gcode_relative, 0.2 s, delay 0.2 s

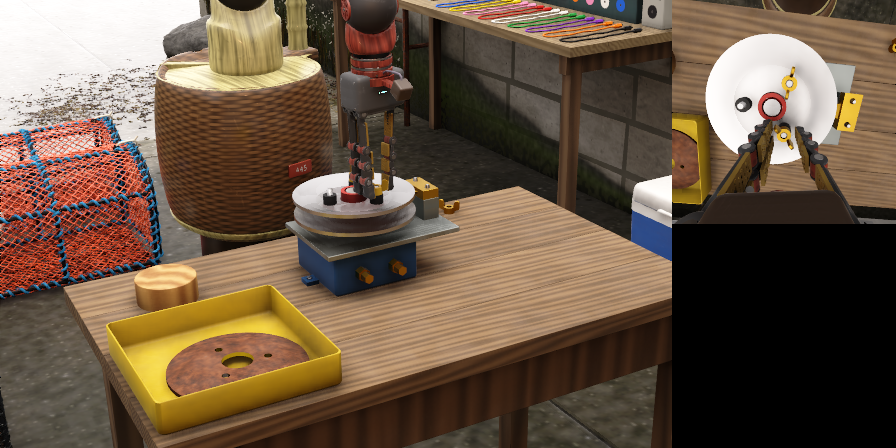R 685 -223 170, 0 1 -100, 11 99 1, 33. Base. Camera 1846 -1271 727, -71 59 -37, 65 76 -4

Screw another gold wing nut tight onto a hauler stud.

G91 G1 X-0.5 Y0.4 Z0.4 A-0.1 B0.3 C22.2 S51.3
